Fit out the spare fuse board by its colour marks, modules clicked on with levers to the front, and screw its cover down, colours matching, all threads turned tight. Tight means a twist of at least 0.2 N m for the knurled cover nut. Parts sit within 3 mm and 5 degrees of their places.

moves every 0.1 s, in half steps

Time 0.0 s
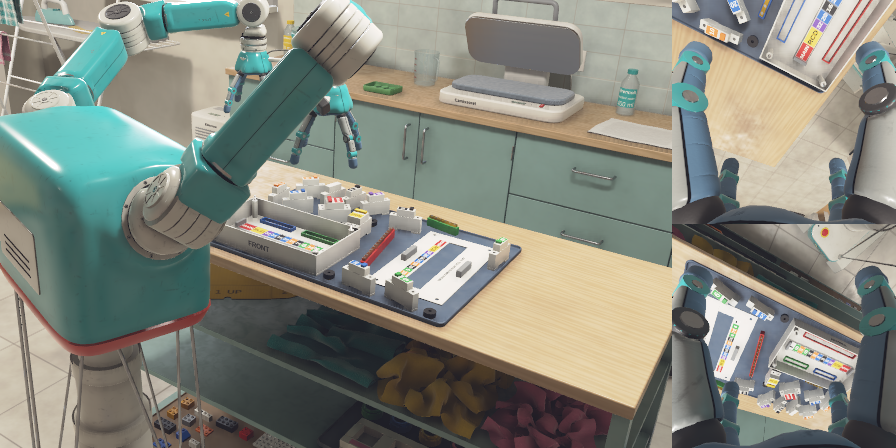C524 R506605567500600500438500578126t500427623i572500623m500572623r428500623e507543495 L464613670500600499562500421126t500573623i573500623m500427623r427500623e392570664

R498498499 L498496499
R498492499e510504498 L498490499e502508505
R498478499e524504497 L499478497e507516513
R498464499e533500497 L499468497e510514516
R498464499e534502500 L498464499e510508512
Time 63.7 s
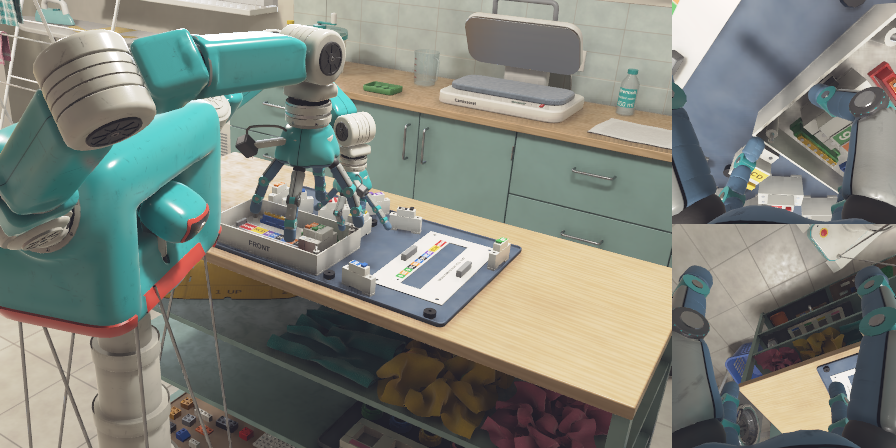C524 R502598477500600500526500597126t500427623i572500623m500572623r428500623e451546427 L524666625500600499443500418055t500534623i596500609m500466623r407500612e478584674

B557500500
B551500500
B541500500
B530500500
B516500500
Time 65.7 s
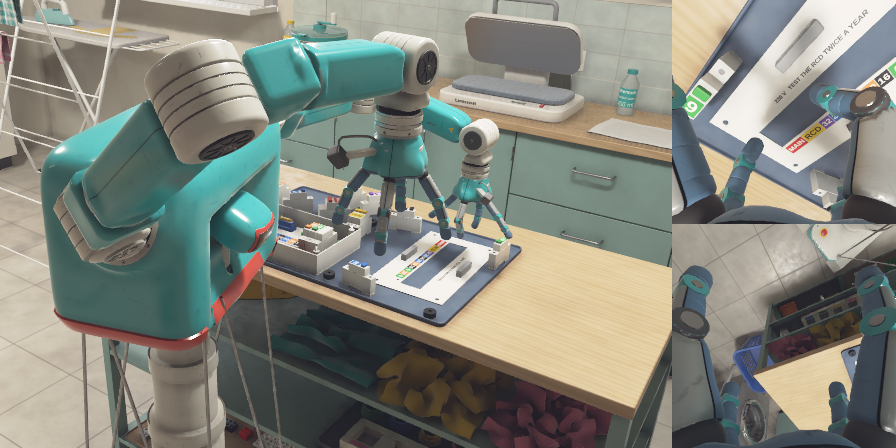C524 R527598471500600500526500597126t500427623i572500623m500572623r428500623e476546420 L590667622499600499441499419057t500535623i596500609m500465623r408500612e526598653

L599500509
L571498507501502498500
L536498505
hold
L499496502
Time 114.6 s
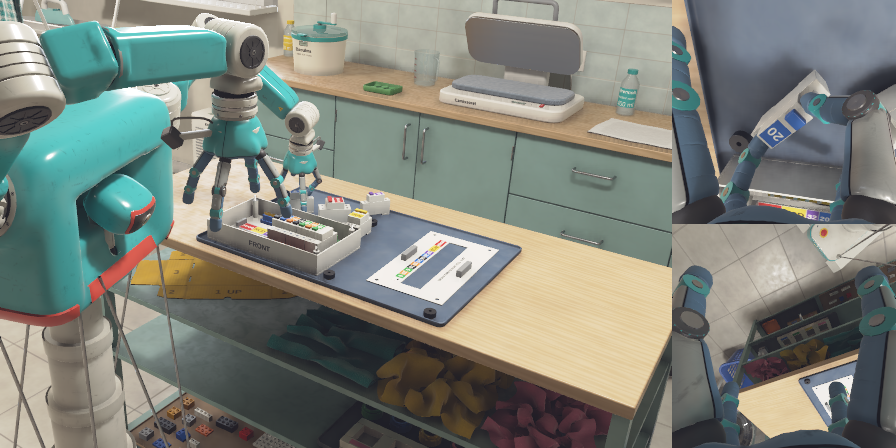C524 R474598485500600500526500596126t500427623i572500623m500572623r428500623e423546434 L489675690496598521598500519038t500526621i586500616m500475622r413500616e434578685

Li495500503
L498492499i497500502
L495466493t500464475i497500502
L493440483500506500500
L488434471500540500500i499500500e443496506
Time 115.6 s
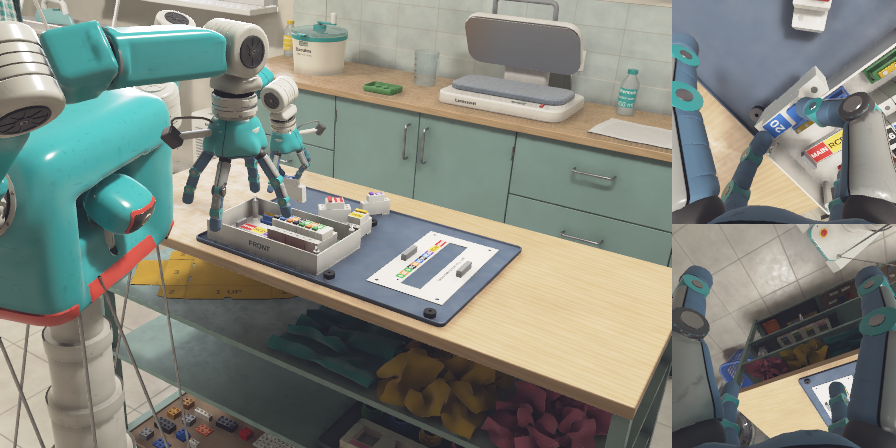C524 R474598485500600500526500596126t500427623i572500623m500572623r428500623e423546434 L484656674513598517580500439032t500521620i580500620m500476622r415500618e413577686

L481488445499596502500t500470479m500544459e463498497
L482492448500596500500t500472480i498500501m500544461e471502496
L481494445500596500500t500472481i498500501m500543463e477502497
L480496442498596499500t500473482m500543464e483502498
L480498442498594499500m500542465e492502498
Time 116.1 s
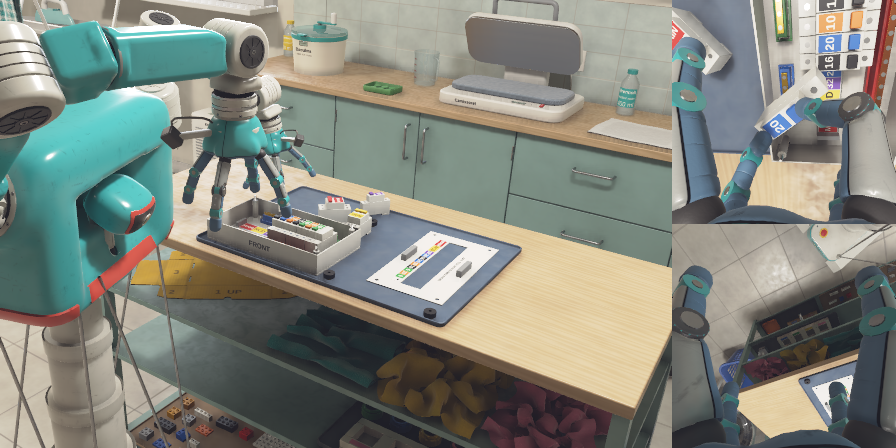C524 R474598485500600500526500596126t500427623i572500623m500572623r428500623e423546434 L479655658521598500501500400032t500521620i576500622m500476623r415500618e406577685

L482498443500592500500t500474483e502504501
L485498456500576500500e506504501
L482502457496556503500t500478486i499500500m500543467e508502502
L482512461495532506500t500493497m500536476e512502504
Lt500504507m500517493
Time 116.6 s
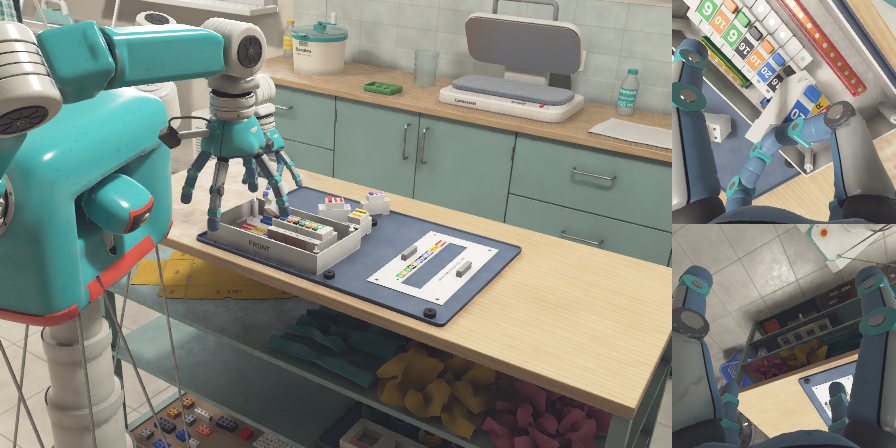C524 R474598484500600500526500596126t500427623i572500623m500572623r428500623e423546434 L476652648519598489444502417000t500501608i575500622m500494611r415500618e405578685

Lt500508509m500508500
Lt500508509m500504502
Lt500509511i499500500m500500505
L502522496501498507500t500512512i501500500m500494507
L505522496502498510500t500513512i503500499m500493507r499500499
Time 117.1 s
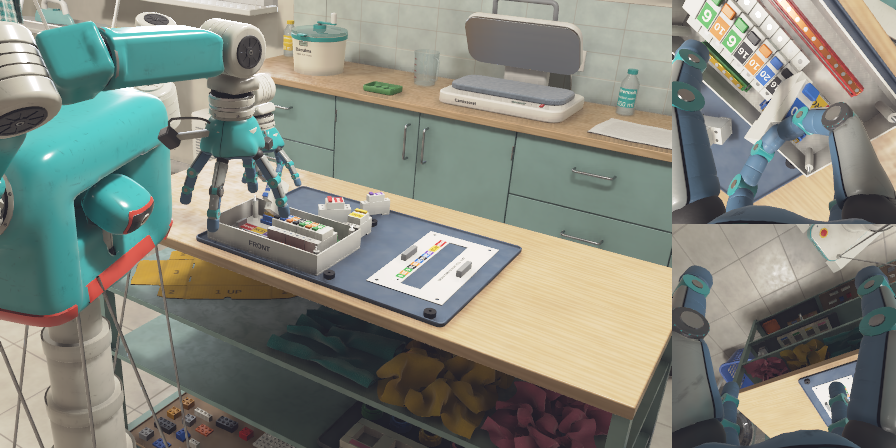C524 R474598484500600500526500596126t500427623i572500623m500572623r428500623e423546434 L475652647518598489443501418000t500503610i575500622m500494614r415500618e405578685

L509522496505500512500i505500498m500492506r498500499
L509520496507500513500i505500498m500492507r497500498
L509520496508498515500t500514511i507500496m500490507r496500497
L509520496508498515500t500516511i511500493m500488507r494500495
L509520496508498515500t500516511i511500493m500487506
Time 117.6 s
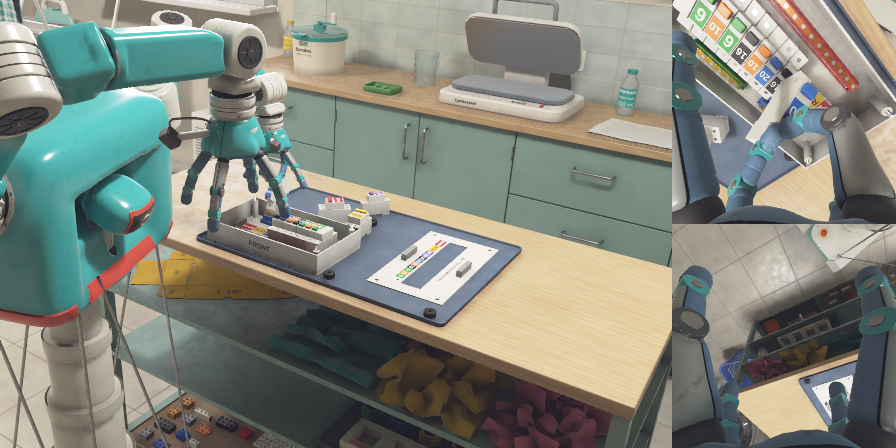C524 R474598484500600500526500596126t500427623i572500623m500572623r428500623e423546434 L478651646508600495443501418000t500503611i583500618m500491617r412500616e415577686

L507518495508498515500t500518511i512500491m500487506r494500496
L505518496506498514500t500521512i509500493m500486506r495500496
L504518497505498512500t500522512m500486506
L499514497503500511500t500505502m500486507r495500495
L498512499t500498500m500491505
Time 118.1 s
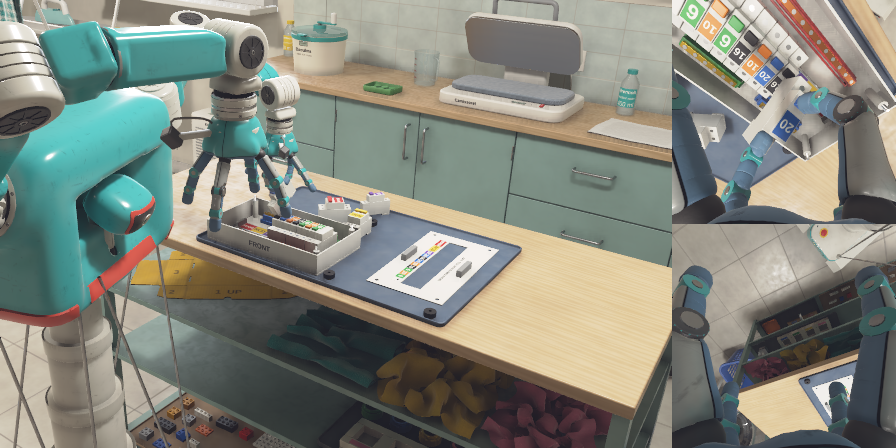C524 R474598485500600500526500596126t500427623i572500623m500572623r428500623e423546434 L479652645499600502443501418037t500524624i596500609m500474623r407500611e425576686

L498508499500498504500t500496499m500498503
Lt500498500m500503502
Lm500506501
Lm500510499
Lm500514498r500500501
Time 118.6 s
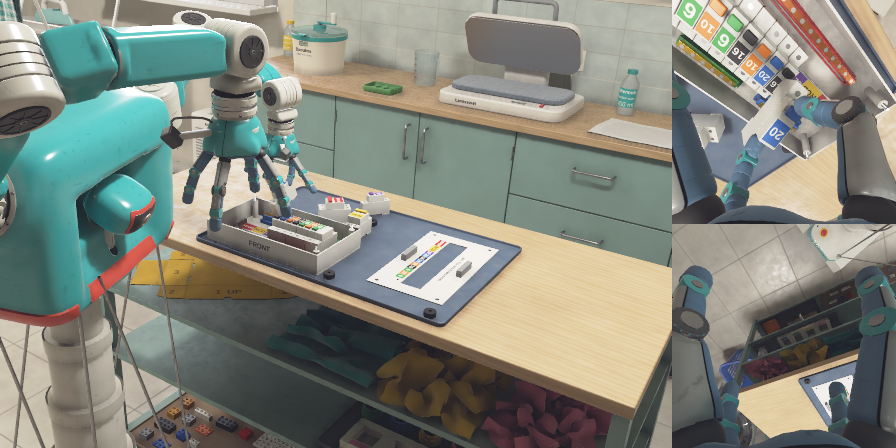C524 R474598485500600500526500596126t500427623i572500623m500572623r428500623e423546434 L480652645498600503443501418041t500520623i596500609m500467626r404500608e426576686

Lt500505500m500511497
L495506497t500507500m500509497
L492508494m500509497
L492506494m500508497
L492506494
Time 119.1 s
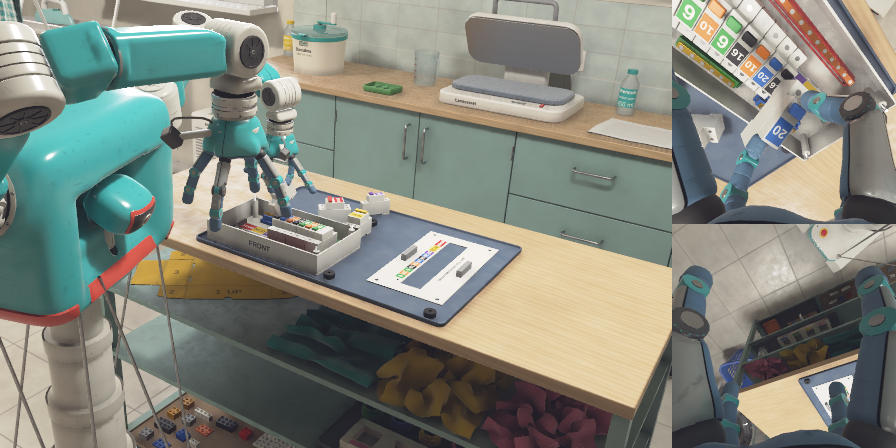C524 R474598485500600500526500596126t500427623i572500623m500572623r428500623e423546434 L479652644498600503443501418044t500527623i596500609m500470624r404500609e426576686

L494508495m500508498
L494508495499498502500r500500499
L495510497502500501500m500509498
L496512500505500498500m500510498r499500499
L497514501506498497500
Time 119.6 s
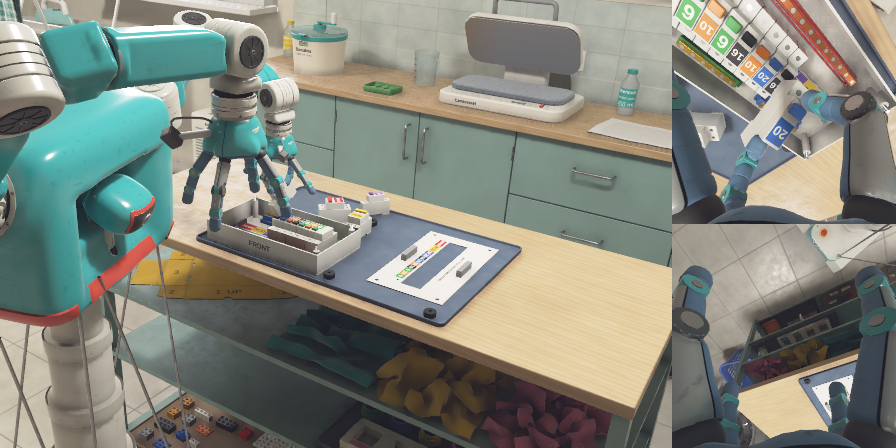C524 R474598485500600500526500596126t500427623i572500623m500572623r428500623e423546434 L479653644501600506443505418044t500527623i596500609m500470622r404500609e426576686

L497516501509498496500m500510499
L497516501509500496500m500510499
L496516503509500496500
L496518503509498496500m500511500
L496518503509498496500
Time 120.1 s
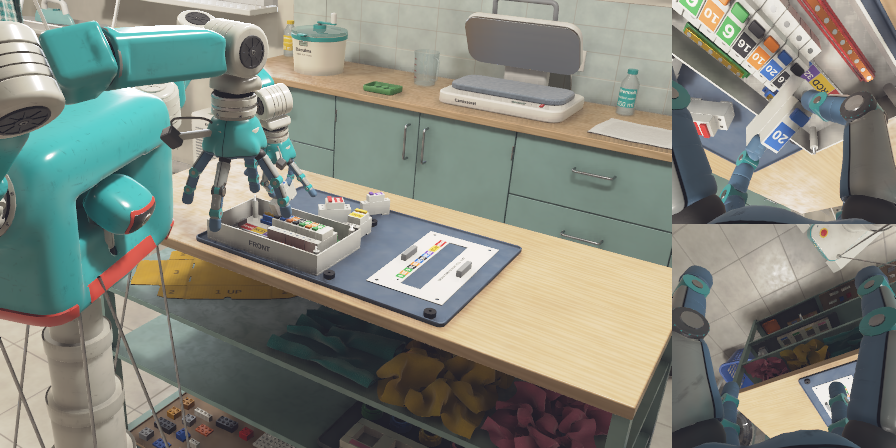C524 R474598485500600500526500596126t500427623i572500623m500572623r428500623e423546434 L480655645508598516444518419043t500527623i596500609m500471622r403500608e428576685

L496516503508498497500e512518504
L496516500505498498500e508530506
L496514498504500497500m500515498e503530506
L495512497503500499500m500518497e501528507
Lm500520496e503520504
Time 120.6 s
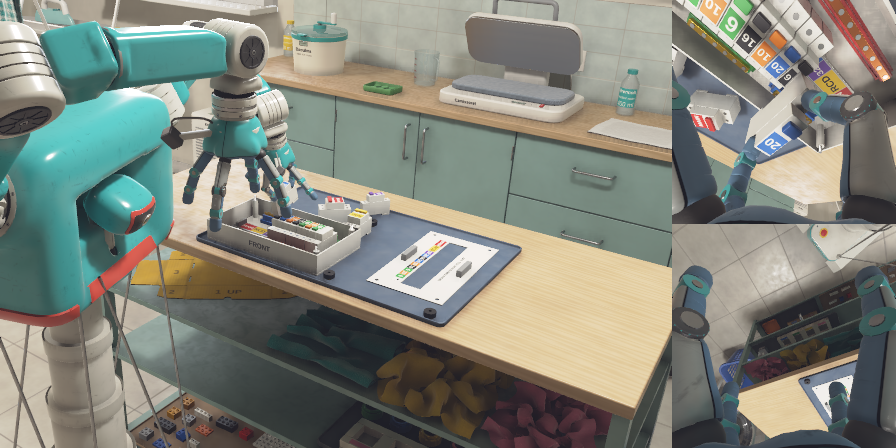C524 R474598485500600500526500596126t500427623i572500623m500572623r428500623e423546434 L481657646513596523445526421050t500527623i596500609m500464625r403500608e429583687

Lm500522494
Lm500524493
Lm500525493
Lt500499500m500522493
Lt500495498m500517494r501500501
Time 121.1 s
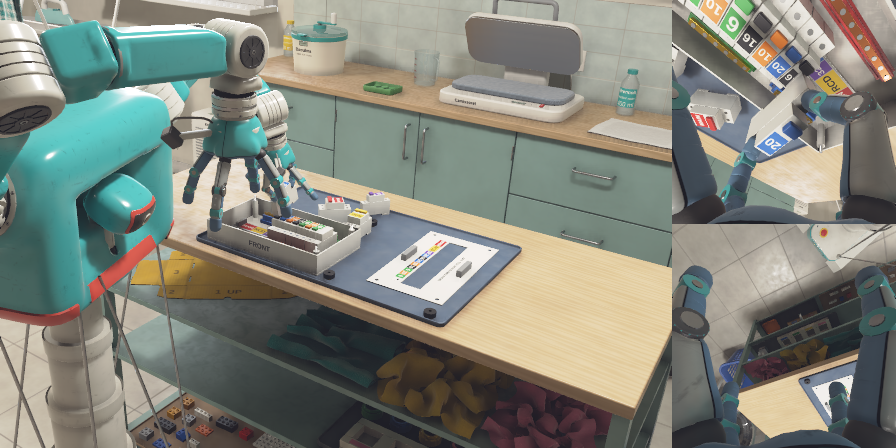C524 R474598485500600500526500596126t500427623i572500623m500572623r428500623e423546434 L481657646513596524445527421049t500527623i596500609m500465625r403500608e430583687

L494506499t500481492i498500502m500534485r504500503
Lt500469481i495500504m500549468r505500504
L495504502t500467475i495500504m500554455r505500504
L498502504t500470476i495500504m500554455r505500504e501492498
L498500504t500471477i495500504r505500504e502490496
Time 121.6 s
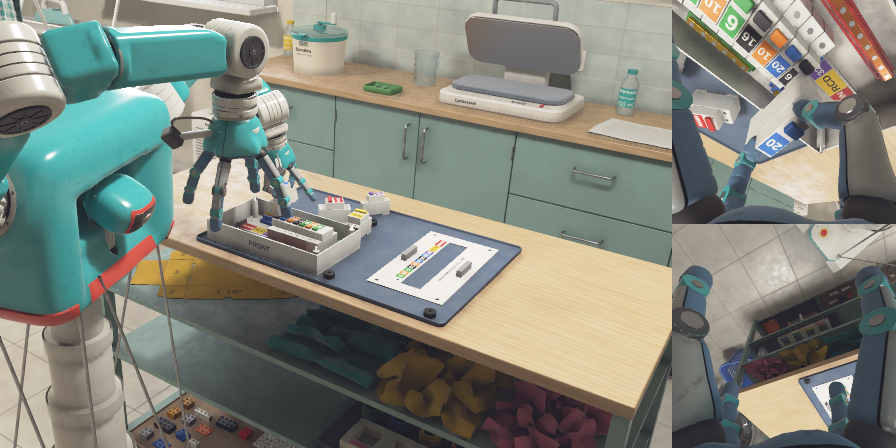C524 R474598485500600500526500596126t500427623i572500623m500572623r428500623e423546434 L481657647512597523445526421038t500518620i591500613m500467623r409500613e429583687

L500498504i495500504r505500504e502492496
L501496503i494500504r506500504
L501496503i494500504r506500504
Lr506500504
L499496502i495500503r506500503
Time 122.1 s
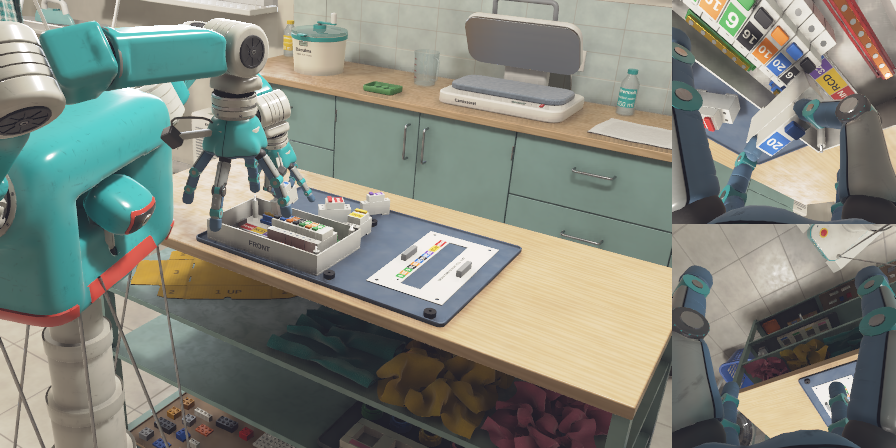C524 R474598485500600500526500596126t500427623i572500623m500572623r428500623e423546434 L481657647511597523445525421038t500519620i584500618m500468623r417500618e429582687

hold
hold
L499496502i498500501r503500502
L500486513499500502500
L501478532496500503500
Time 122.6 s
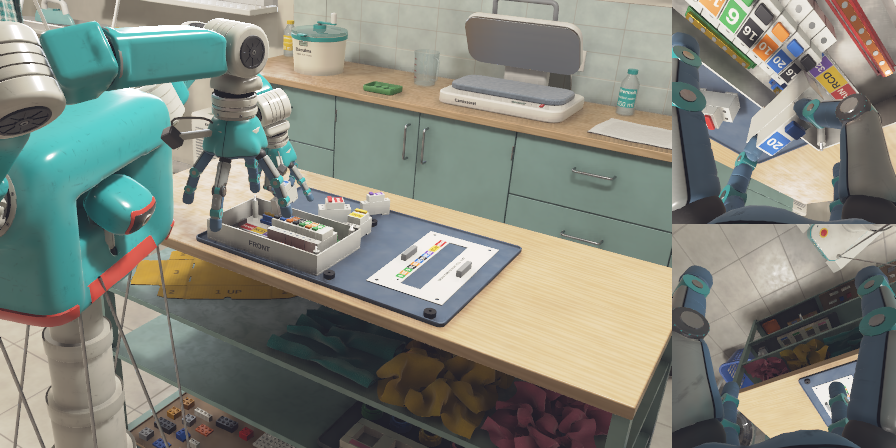C524 R474598485500600500526500596126t500427623i572500623m500572623r428500623e423546434 L481656649511597522445524420038t500519620i580500620m500468623r422500621e427583687

L503486567488500505500
L505498599484502510500i499500501r499500499
L505504615482502513500
L507508616482502513500
L508520606483502511500i502500499r501500500
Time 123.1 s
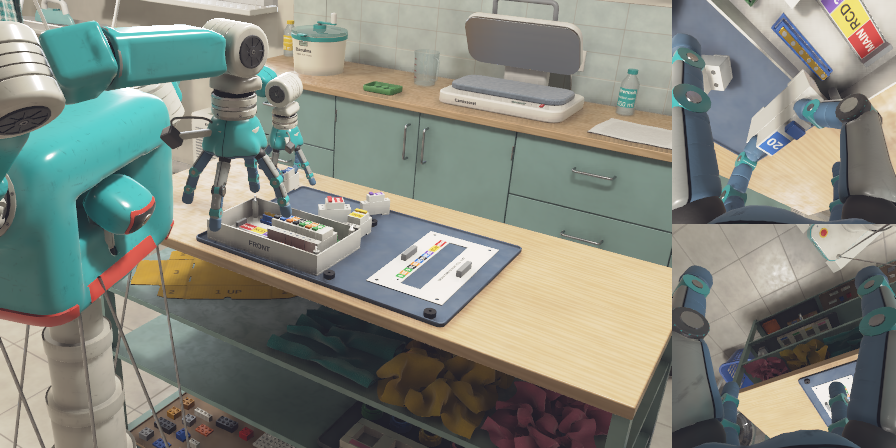C524 R474598485500600500526500596126t500427623i572500623m500572623r428500623e423546434 L483655674501600508443507418038t500519620i579500621m500468623r422500621e413586688

L504538588486500509500
L503558556493500505500i503500498r502500501e535480498
L501570523i503500498e547472495
L500560504e546476494
L498544499i500500499e534484495
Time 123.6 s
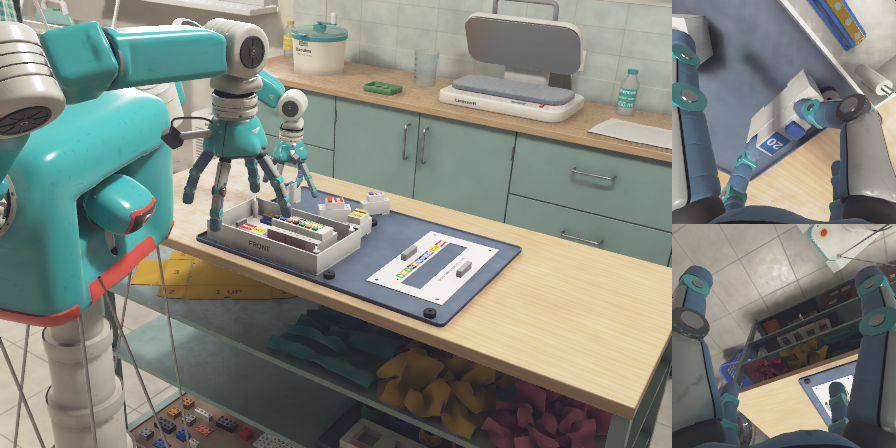C524 R474598485500600500526500596126t500427623i572500623m500572623r428500623e423546434 L483670687496600501442499418038t500519620i582500619m500468623r424500622e422581687

L497526501e522490496
L499514502i498500501
L500506500i495500502
Lt500476484i496500502m500545470
Lt500491496i499500500m500519494
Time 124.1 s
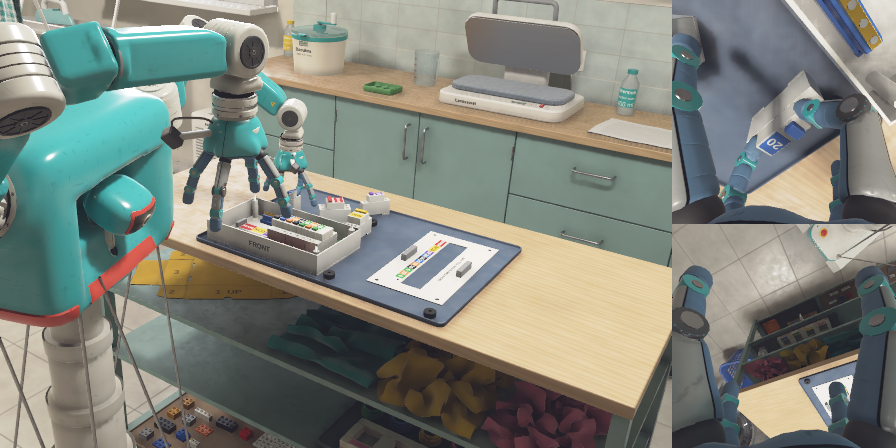C524 R474598485500600500526500596126t500427623i572500623m500572623r428500623e423546434 L483676687497600501442499418038t500520620i578500620m500468623r424500622e426580686

Lt500501500i503500499m500499500
Lt500502500m500498500
Lt500503500i502500499m500498500
Lt500504500m500497500
Lt500510502i507500495m500497500r490500495
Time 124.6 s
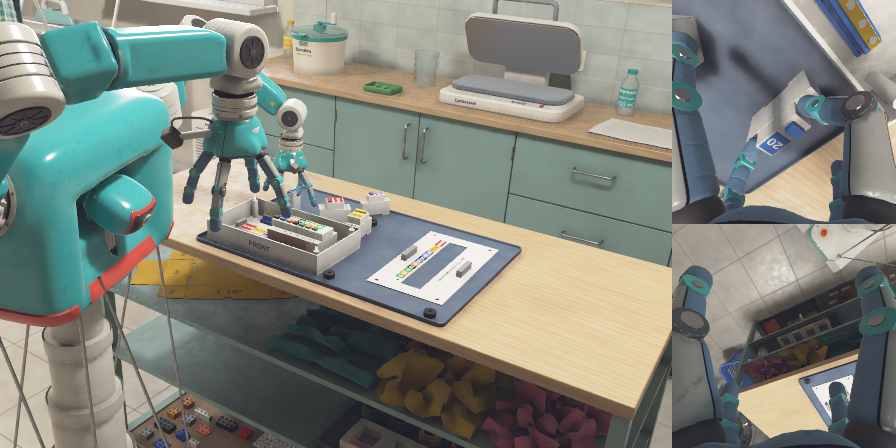C524 R474598485500600500526500596126t500427623i572500623m500572623r428500623e423546434 L483676687497600501442499418047t500524621i581500619m500464623r424500622e426580686

Lt500510502i511500493r487500493
Lt500508502i511500493m500501500r487500492
Lt500505501i509500494r491500494
L500496500499500497500i505500496r493500495
L498492504493500487500i503500497r493500494
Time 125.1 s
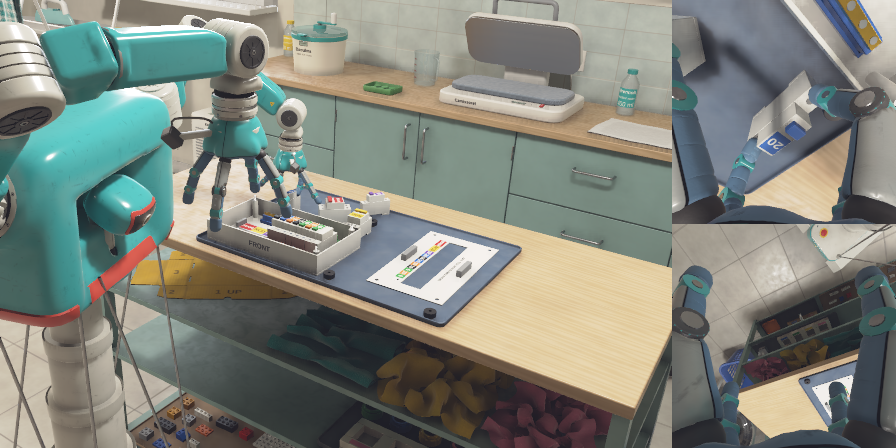C524 R474598485500600500526500596126t500427623i572500623m500572623r428500623e423546434 L483675687499600500442499418057t500534623i594500611m500464623r408500612e425580686

L495484509486498479500e459494501
L494482511483496476500i502500498e453494500
L497482510484498474500i503500497r497500497
L499488506490500484500
hold
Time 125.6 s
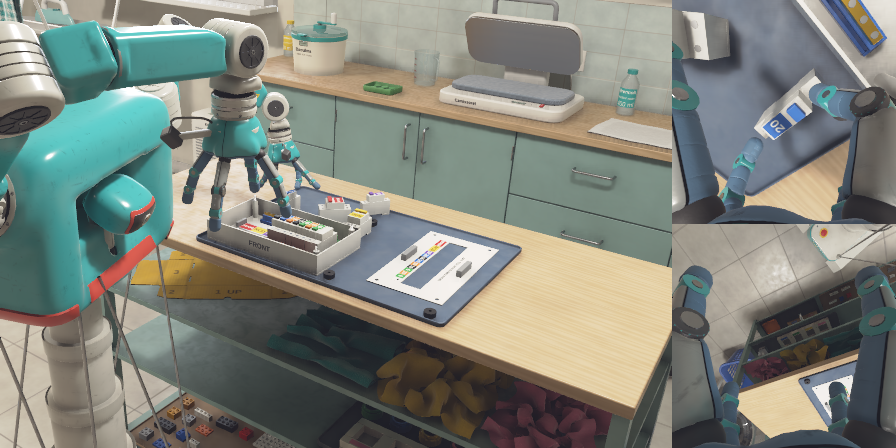C524 R474598485500600500526500596126t500427623i572500623m500572623r428500623e423546434 L483672689517598489443501418057t500535623i593500611m500464623r407500611e414579687

hold
hold
L497508501i503500497m500501499
L497518501500502500500t500493498i502500498m500512497r497500498
Lt500497500i503500497m500504500r496500497
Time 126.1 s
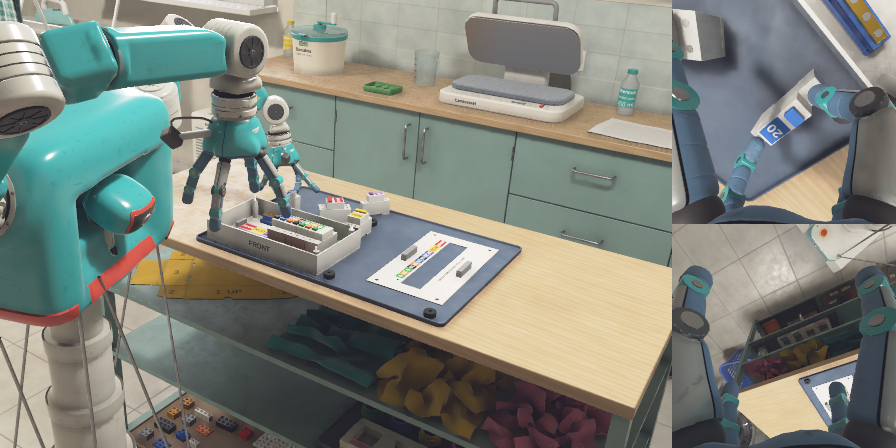C524 R474598485500600500526500596126t500427623i572500623m500572623r428500623e423546434 L483675689517598489443500418049t500532622i593500611m500469622r406500611e415580687

L500502500t500490501i503500497m500510501
Lt500489497i502500498m500515495r499500499
Lt500473487i500500499m500537479r502500502
Lt500463473i498500502m500548457r505500504
Li496500503r506500505
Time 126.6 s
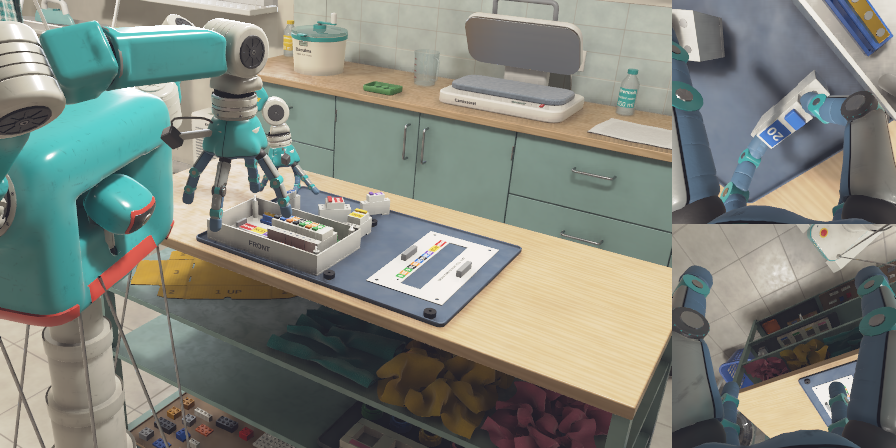C524 R474598485500600500526500596126t500427623i572500623m500572623r428500623e423546434 L483675689517598489443500418038t500525622i590500614m500474622r408500612e416580687

Lt500464474i496500503m500547458r506500505
Li496500503r505500504
Lt500465475i496500503m500548457r504500503
Lr503500502
L498492499
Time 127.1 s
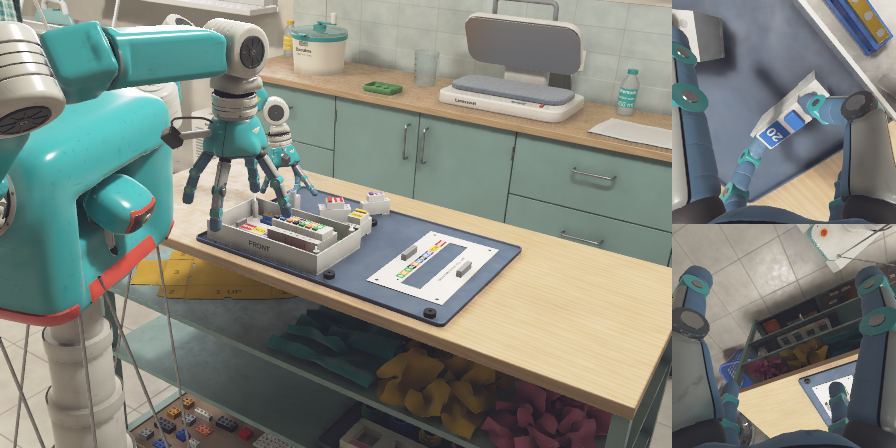C524 R474598485500600500526500596126t500427623i572500623m500572623r428500623e423546434 L483675689517598489443500418038t500525621i585500617m500474622r415500617e416580687

L499466497
L497438492r501500501
L492420467
L486416436
L483438408
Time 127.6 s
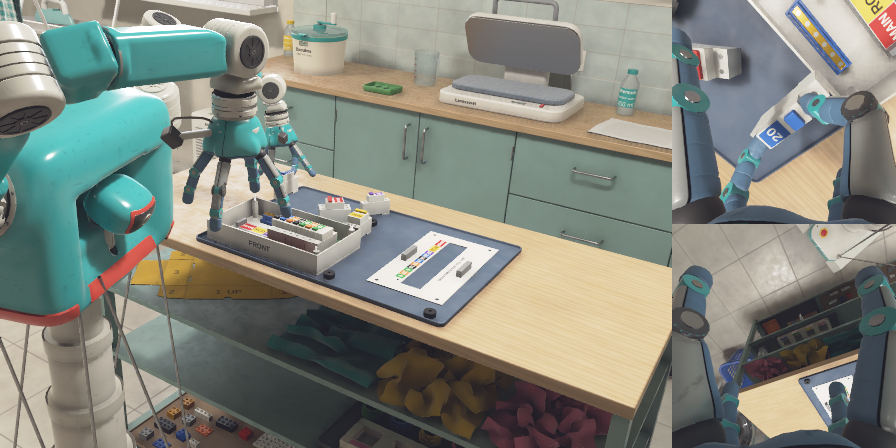C524 R474598485500600500526500596126t500427623i572500623m500572623r428500623e423546434 L481657679517598489443501418038t500525621i584500618m500474622r416500618e406577685

L480466391
L479484383499498502500e495494497
L480494386e508498502
L483498408e517498502
L487498434e516500504
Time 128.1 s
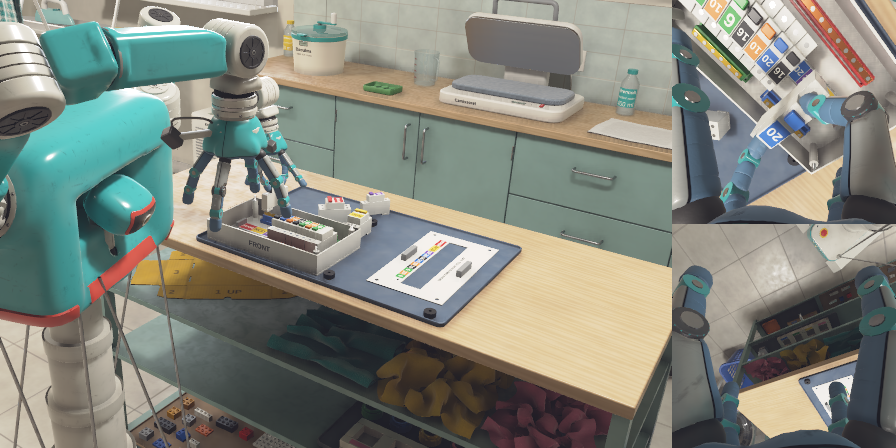C524 R474598485500600500526500596126t500427623i572500623m500572623r428500623e423546434 L476655650517598489443500418038t500525621i584500618m500474622r416500618e406575684

L492498464e510500503
hold
hold
hold
hold
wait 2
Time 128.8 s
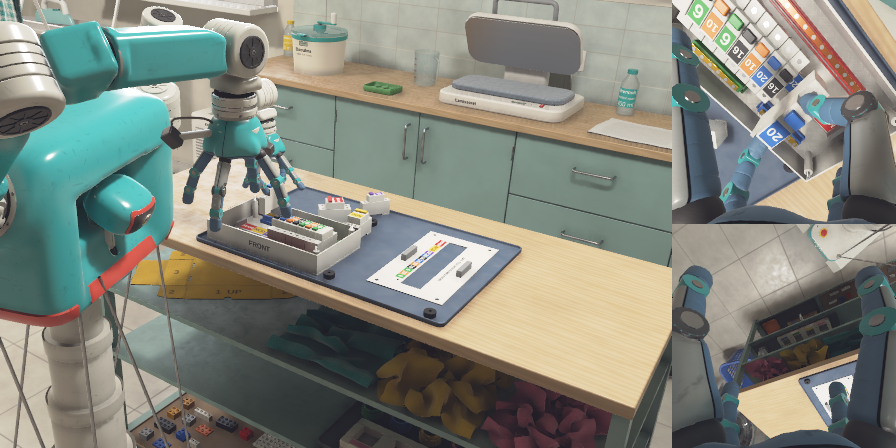C524 R474598485500600500526500596126t500427623i572500623m500572623r428500623e423546434 L476655647517598489443500418038t500525621i584500618m500474622r416500618e407575684

L499498502
hold
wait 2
L501516498501500498500
L502538496
L502554496503500499500
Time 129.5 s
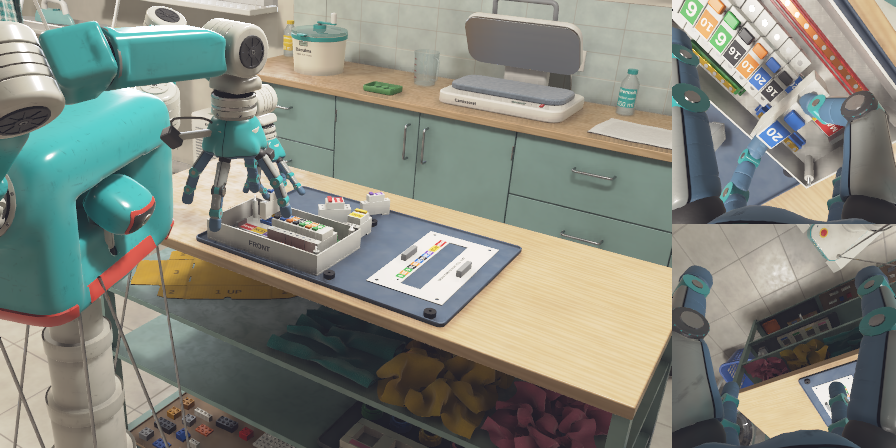C524 R474598485500600500526500596126t500427623i572500623m500572623r428500623e423546434 L476659647517598489443501418038t500525621i584500618m500474622r416500618e410574685

L504560497
L503552499
L500538500
L500524500
L498518499
